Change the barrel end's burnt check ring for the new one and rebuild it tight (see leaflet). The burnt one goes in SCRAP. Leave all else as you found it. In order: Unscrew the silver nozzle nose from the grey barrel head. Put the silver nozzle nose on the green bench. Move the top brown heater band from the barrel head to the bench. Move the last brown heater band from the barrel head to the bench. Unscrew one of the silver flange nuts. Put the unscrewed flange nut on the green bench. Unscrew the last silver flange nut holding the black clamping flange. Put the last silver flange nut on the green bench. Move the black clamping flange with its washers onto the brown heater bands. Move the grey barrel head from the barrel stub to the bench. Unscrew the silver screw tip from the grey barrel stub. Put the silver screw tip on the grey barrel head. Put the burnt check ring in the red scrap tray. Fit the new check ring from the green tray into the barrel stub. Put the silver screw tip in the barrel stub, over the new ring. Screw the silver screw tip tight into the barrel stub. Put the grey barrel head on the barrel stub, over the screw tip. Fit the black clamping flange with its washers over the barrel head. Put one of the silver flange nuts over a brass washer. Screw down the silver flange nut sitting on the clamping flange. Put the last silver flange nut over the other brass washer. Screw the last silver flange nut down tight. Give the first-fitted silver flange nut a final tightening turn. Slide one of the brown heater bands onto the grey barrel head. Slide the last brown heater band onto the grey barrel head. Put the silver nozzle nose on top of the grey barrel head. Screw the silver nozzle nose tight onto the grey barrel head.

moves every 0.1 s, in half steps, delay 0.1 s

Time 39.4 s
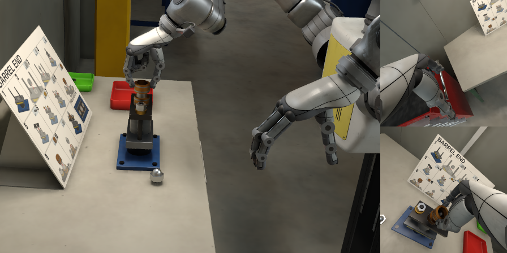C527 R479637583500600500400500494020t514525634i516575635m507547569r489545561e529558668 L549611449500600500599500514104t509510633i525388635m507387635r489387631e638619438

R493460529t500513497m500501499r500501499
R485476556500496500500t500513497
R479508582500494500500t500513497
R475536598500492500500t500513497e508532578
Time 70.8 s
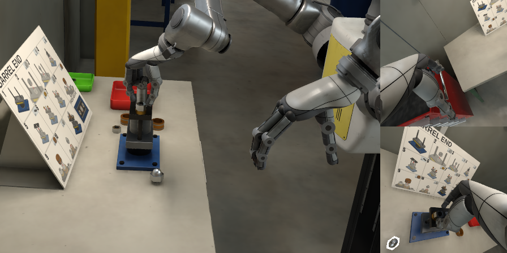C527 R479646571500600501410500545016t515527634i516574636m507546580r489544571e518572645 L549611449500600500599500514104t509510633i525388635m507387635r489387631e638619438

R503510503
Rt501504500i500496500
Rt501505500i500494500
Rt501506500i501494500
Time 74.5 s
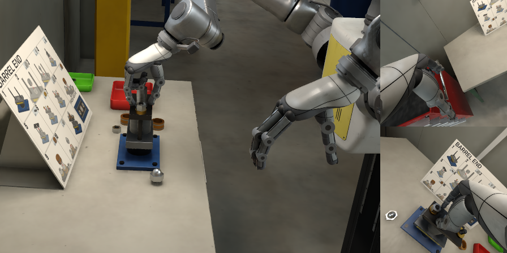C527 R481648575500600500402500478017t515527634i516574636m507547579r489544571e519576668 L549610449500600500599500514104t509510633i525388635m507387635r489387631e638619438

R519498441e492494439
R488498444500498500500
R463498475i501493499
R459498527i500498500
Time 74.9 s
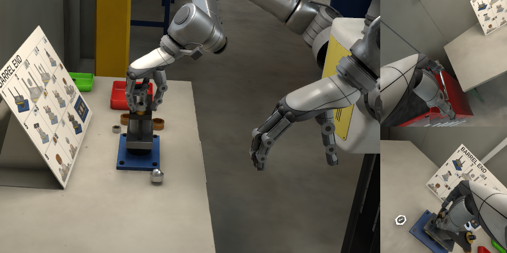C527 R479648566500600501403500478018t515527634i516575635m507547580r489544571e517576659 L549611448500600500599500514104t509510633i525388635m507387635r489387631e638619438

R477498564
R510498562
R540498529t501506500e508490523
R545498477t500502500e500488472
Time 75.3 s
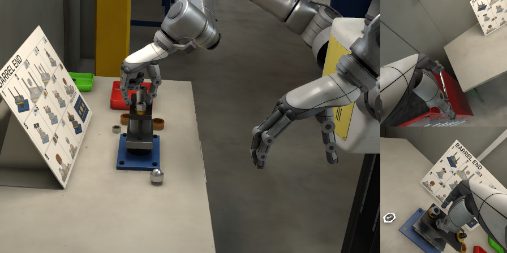C527 R480648575500600500403500478017t515527634i516574636m507547580r489544571e518576668 L549610450500600500599500514104t509510633i525388635m507387635r489387631e638619438

R528498440e493492441
R489498444
R462498477i501493499
R459498529i500498499
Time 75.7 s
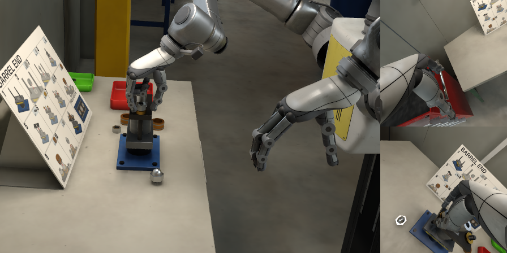C527 R479647565500600501403500478017t515528634i516574636m507547580r489544571e517576659 L549611448500600500599500514104t509510633i525388635m507387635r489387631e638619438

R477498564
R510498562i500501500
R540498529e508490523
R545498477e501488475
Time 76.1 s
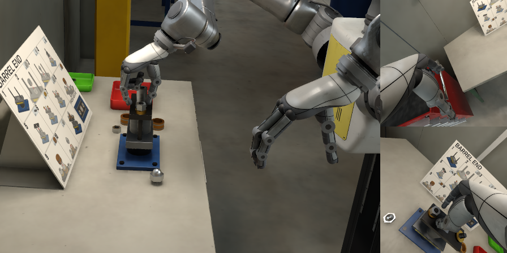C527 R480647575500600500403500478017t515527634i516574635m507547580r489544571e518576668 L549610450500600500599500514104t509510633i525388635m507387635r489387631e638619438

R528498440e492494443
R489498444e488506442
R460498476i501493499e491510469
R459498529i500498500
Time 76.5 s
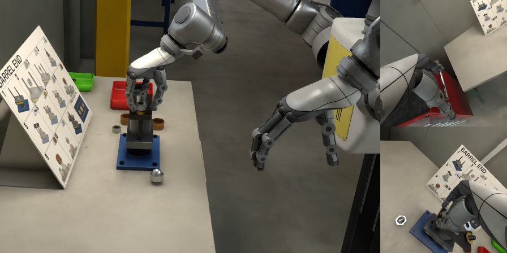C527 R479647565500600501403500478017t515527634i516575635m507547580r489544571e517575659 L549611448500600500599500514104t509510633i525388635m507387635r489387631e638619438

R477498564
R512498563
R540498530
R545498479e501490477
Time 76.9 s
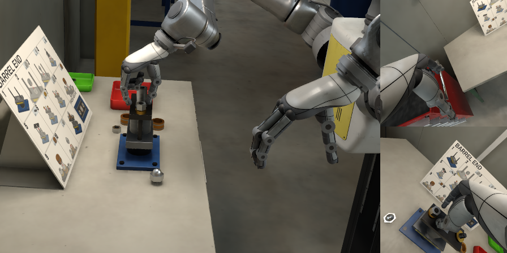C527 R480647575500600500403500478017t515527634i516574636m507547580r489544571e518576668 L549610450500600500599500514104t509510633i525388635m507387635r489387631e638619438

R528498440e493492440
R490498443
R461498474i501493499
R457496528i500498499
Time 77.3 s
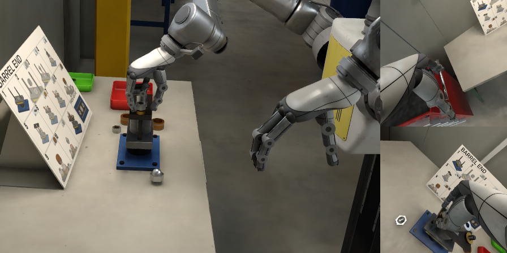C527 R479647565500600501403500478017t515527634i516574636m507547580r489544571e517576659 L549611448500600500599500514104t509510633i525388635m507387635r489387631e638619438

R477498566
R511498565e510496551
R540500530t501506499e508488523
R545498477i500501501
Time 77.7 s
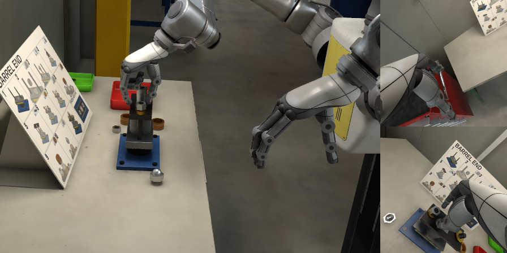C527 R480647575500600500403500478017t515527634i516573635m507547580r489544571e519575668 L549610450500600500599500514104t509510633i525388635m507387635r489387631e638619438

R527498442
R489498444
R463500475t500499501i501493499
R459498529i500498499
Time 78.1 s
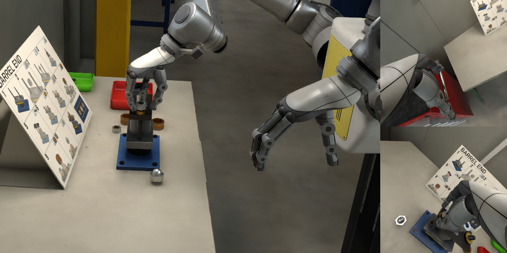C527 R479647565500600501403500478017t515528634i516575636m507547580r489544571e517576659 L549611448500600500599500514104t509510633i525388635m507387635r489387631e638619438

R477498564e508502550
R512496563
R540498529t501506499
R543498478
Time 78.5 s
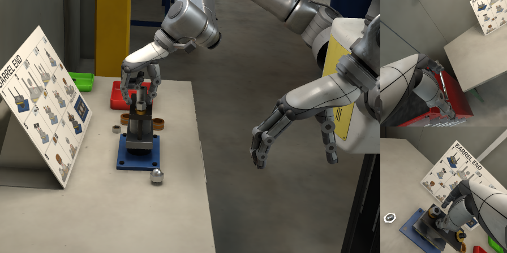C527 R480647575500600500403500478018t515527635i516574635m507547580r489544571e519575668 L549610450500600500599500514104t509510633i525388635m507387635r489387631e638619438

R527498442t500501499
R491498445
R462498477t500499500i501494500e493506469
R457498528e500504517
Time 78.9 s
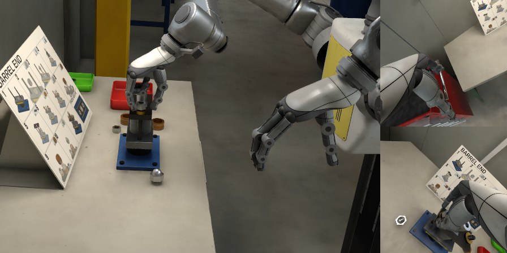C527 R479647565500600501403500478017t515528634i516575635m507547580r489544571e517576659 L549611448500600500599500514104t509510633i525388635m507387635r489387631e638619438

R477498564i500499500
R512498563
R540498530t501506500
R545498479
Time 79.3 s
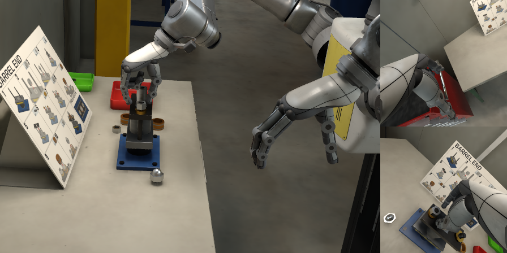C527 R480647575500600500403500478017t515527634i516574635m507547580r489544571e519575668 L549610450500600500599500514104t509510633i525388635m507387635r489387631e638619438

R527498442t500501500e493494441
R490498443e490500443
R463498475e491510469
R459496527e497510518
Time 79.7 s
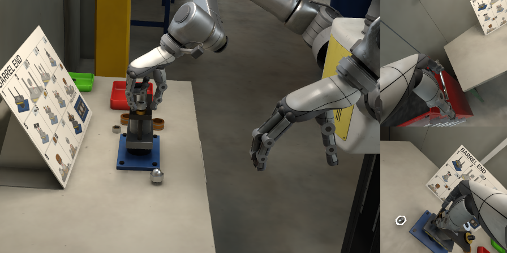C527 R479647565500600501403500478017t515528634i516574635m507547580r489544571e517575659 L549611448500600500599500514104t509510633i525388635m507387635r489387631e638619438

R477498566e506506552
R512498563e510500551
R539500537t501506499e509494531
R536498512t500501500
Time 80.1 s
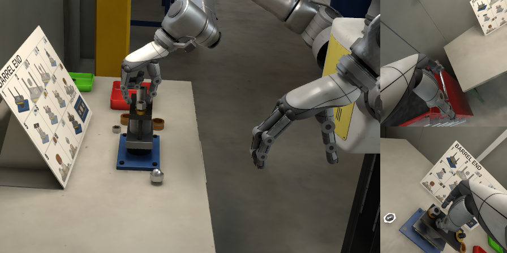C527 R480647576500600500403500478017t515527634i516574635m507547580r489544571e519575668 L549610450500600500599500514104t509510633i525388635m507387635r489387631e638619438

R516498502
hold
hold
hold
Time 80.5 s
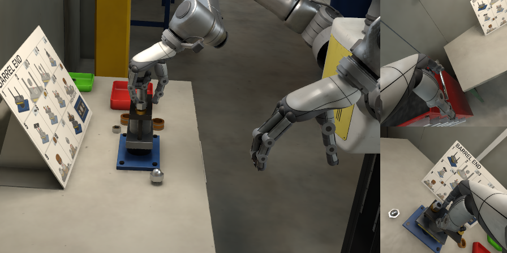C527 R482647575500600500403500478017t515527634i516574635m507547580r489544571e519574669 L549611449500600500599500514104t509510633i525388635m507387635r489387631e638619438

hold
R510498468
R513498439
R488498442
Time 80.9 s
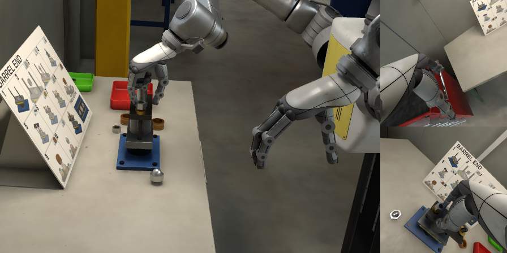C527 R483647570500600500402500478020t515527634i515580636m507547580r489544571e518575663 L549610449500600500599500514104t509510633i525388635m507387635r489387631e638619438

R463498473
R460498525e500506517
R477498564
R512496563
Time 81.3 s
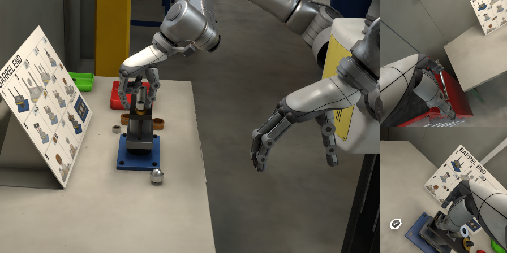C527 R477646571500600501403500478022t514522635i516574635m507547580r489544571e518576664 L550611449500600500599500514104t509510633i525388635m507387635r489387631e638619438

R540498530t501506499
R544498476
R529498443t501503500i500499500e492494443
R501498464t501504500i501499500e495498464
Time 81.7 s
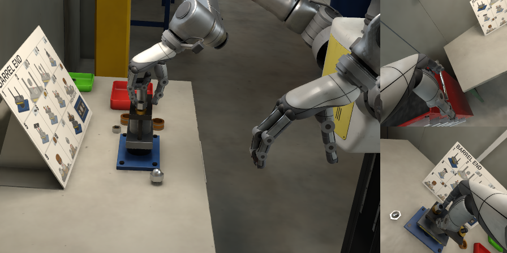C527 R483646570500600500402500478019t515528634i515579636m507547580r489544571e518575663 L549611449500600500599500514104t509510633i525388635m507387635r489387631e638619438

R480500507t501504500i501496499e499504502
R478498524t501504500
Rt501504500
R501498503i500501500
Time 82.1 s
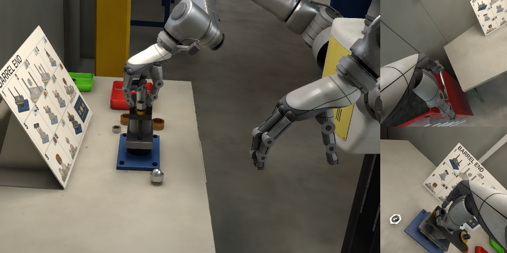C527 R480647571500600500403500478013t516532634i516575635m507547580r489544571e518575664 L549610449500600500599500514104t509510633i525388635m507387635r489387631e638619438

Rt500502499i500498500
R502498501t500508497i501491498m500500498r500500498
Rt501515495i502484496m500500496r500500497
Rt502519494i503482495r500500497
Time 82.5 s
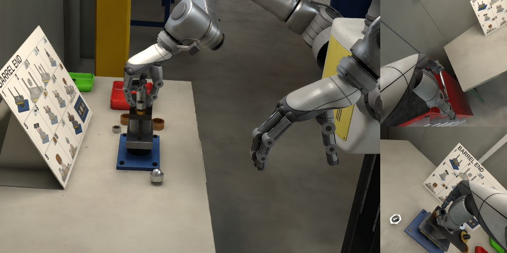C527 R480647570500600500403500478007t516534633i517569634m507547578r489544570e518575664 L549611449500600500599500514104t509510633i525388635m507387635r489387631e638619438

R499498502500494500500t502518494i502487496m500500497r500500497
R499496502500466500500t502519494i502486496m500500497r500500497
R501496503500436500500t502520494m500500497r500500497
R501496503498420499500t502520494m500500497r500500497e504516551
